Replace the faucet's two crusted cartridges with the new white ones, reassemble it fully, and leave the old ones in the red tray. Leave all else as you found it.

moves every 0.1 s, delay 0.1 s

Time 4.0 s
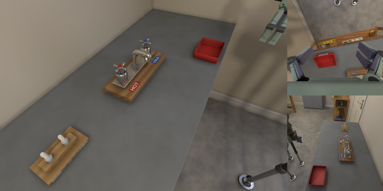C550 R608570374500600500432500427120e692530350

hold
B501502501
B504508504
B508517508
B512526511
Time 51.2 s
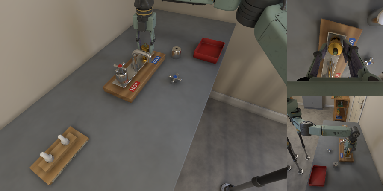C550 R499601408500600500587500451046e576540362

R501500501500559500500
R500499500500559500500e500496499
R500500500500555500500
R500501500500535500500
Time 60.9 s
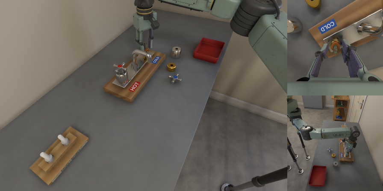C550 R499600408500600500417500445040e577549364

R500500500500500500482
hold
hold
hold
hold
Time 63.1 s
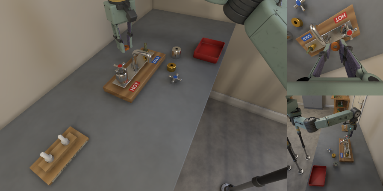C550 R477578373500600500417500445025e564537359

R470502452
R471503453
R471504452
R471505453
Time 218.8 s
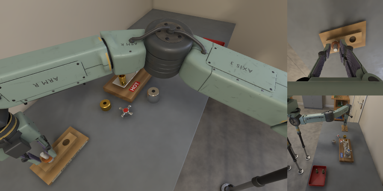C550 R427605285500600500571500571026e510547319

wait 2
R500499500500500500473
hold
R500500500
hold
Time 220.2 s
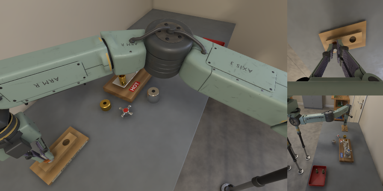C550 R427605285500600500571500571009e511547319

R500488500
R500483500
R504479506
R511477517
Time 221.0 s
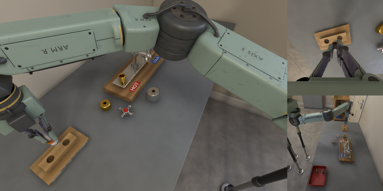C550 R435592299499600500571501571009e522539332

R528492547
R529493548
R529494547
R529496548
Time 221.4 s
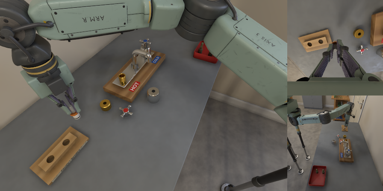C550 R447588319499600500571501571009e536536345

R528497547
R528497548
R529497548e531504518
R529499547
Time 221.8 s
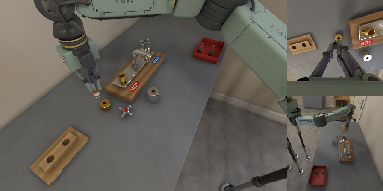C550 R459587339499600500571501571009e550537353

R528501545
R526501543
R522502537
R516503528
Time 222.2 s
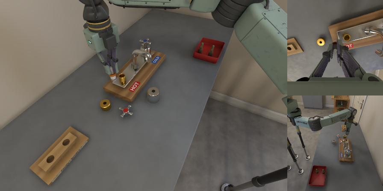C550 R471587358499600500571501571009e561538358

R510504517
R504502507
hold
hold
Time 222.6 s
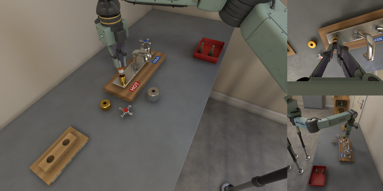C550 R474588364500600500571501571009e564539359

R500500500
hold
R500504500
R500508500
R500511500
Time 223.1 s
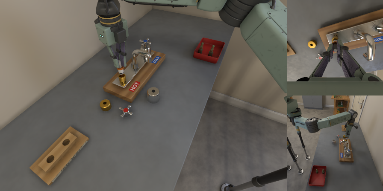C550 R474589364500600500571500571009e564539359

R500510500
R500511500
R500512500
R500516500
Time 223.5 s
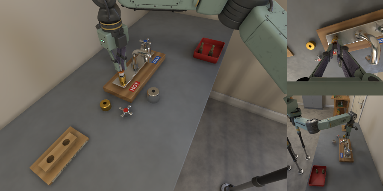C550 R474593364499600500571500571009e564541360

R500518500
R500521500
R500520500
R500516500
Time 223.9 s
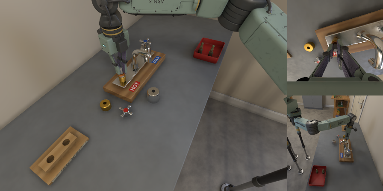C550 R474597364499600500571500571009e564543360

R500515501500500499500
hold
hold
R500508501
R500501501
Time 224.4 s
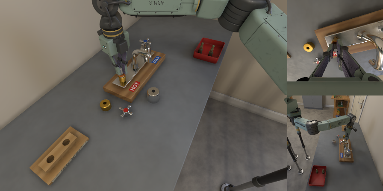C550 R474597364499600500570500571008e564543360

R500500500
hold
hold
R500500500500500500540
R500500500500500500540
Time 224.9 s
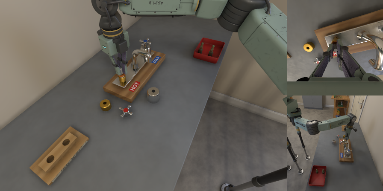C550 R474597364500600500570500571009e564543360

R500500500500500500540
R500500500500500500540
R500500500500500500534
hold
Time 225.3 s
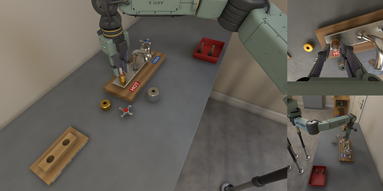C550 R474597364500600500570500571037e564543360

hold
hold
hold
hold
R500497500
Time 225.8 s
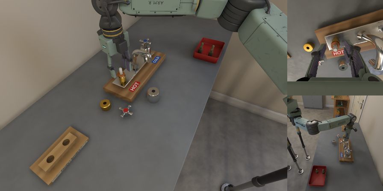C550 R474597364500600500570500571054e564543360

R500493500
R500488500
R500483500
R496481494500494500500
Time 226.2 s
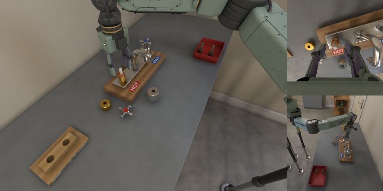C550 R474592364500600500570500571054e564540360

R490484482500483500500
R484492470500474500500
R479502463500470500500
R477512460500468500500
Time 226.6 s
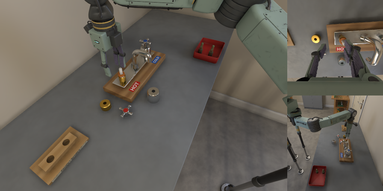C550 R468588353500600500544500590053e558539357

R478521461500468500500
R482528466500468500500
R487532475500471500500
R491532483499472500500
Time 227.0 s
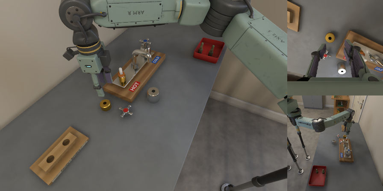C550 R461599339500600500500500600053e549545355

R495527491499475500500
R498518497500482500500
hold
hold
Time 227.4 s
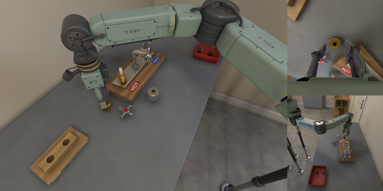C550 R459607337500600500474500597054e547550355

hold
R500506500
R501513499
R501518499
R500518500
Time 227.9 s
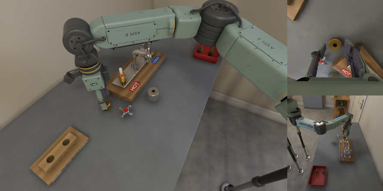C550 R459611336500600500474500597053e547552356

R500515500
R500510500
R500504500
hold
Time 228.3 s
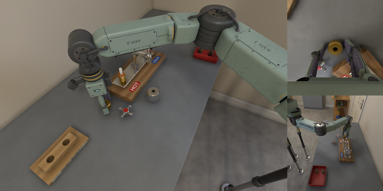C550 R459616336500600500474500597054e547554356

hold
R500499500500500500476
hold
hold
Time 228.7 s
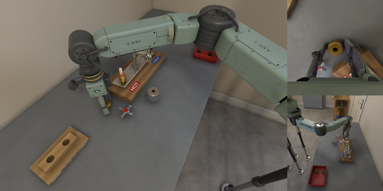C550 R459616336500600500474500597046e547554356

hold
hold
hold
hold
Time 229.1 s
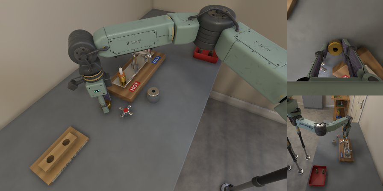C550 R459616336500600500474500597039e547554356

hold
hold
R500495500
R500488500500497501500
